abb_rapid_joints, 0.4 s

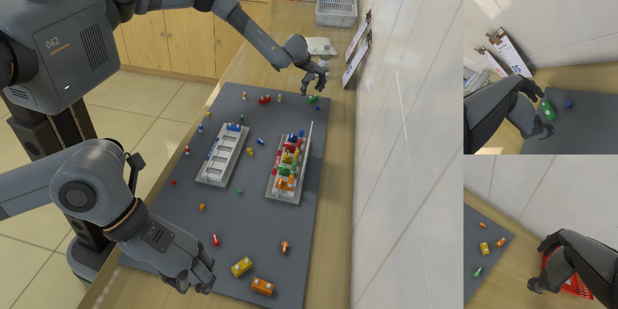R joints 25 64 -14 110 54 -76 30, 610 -351 252, 0 0 -100, 100 3 0, 60, tips 17 9 123, 27 85 125, 6 85 125, -13 40 66. L joints 56 73 -86 70 55 -47 89, 637 577 72, 1 -2 -100, -58 -81 1, 60, tips 17 -8 123, 27 -85 125, 6 -85 125, -13 -40 67. Torso joints 699. Base. Camera 786 -545 755, -29 66 -69, 92 40 0
T_ROB_R: MoveAbsJ [24.7,64.2,-13.6,109.9,53.7,-76.0,30.1], vmax, fine, tool0;
T_ROB_R: g_MoveTo 60.0;
T_ROB_R: Set_thumb [16.9,8.5,123.4];
T_ROB_R: Set_index [27.0,84.9,124.8];
T_ROB_R: Set_middle [5.6,85.1,124.5];
T_ROB_R: Set_ring [-13.1,39.9,66.4];
T_ROB_L: MoveAbsJ [56.0,73.5,-86.1,70.4,54.7,-46.6,89.3], vmax, fine, tool0;
T_ROB_L: g_MoveTo 60.2;
T_ROB_L: Set_thumb [16.9,-8.0,123.3];
T_ROB_L: Set_index [27.0,-84.7,124.8];
T_ROB_L: Set_middle [5.6,-84.8,124.5];
T_ROB_L: Set_ring [-13.1,-40.1,66.6];
Set_torso [699.1];
Set_base [0.0,0.0,0.0];

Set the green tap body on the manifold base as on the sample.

T_ROB_R: MoveAbsJ [24.8,64.1,-13.7,109.9,53.7,-76.0,30.1], vmax, fine, tool0;
T_ROB_R: g_MoveTo 59.7;
T_ROB_R: Set_thumb [16.6,8.4,123.4];
T_ROB_R: Set_index [26.9,84.7,124.8];
T_ROB_R: Set_middle [5.6,84.7,124.6];
T_ROB_R: Set_ring [-13.0,40.3,66.3];
T_ROB_L: MoveAbsJ [58.0,68.7,-88.3,62.8,57.5,-48.8,91.0], vmax, fine, tool0;
T_ROB_L: Set_thumb [17.0,-7.9,123.3];
T_ROB_L: Set_index [26.8,-84.8,124.8];
T_ROB_L: Set_middle [5.6,-85.0,124.6];
T_ROB_L: Set_ring [-13.3,-40.2,66.1];
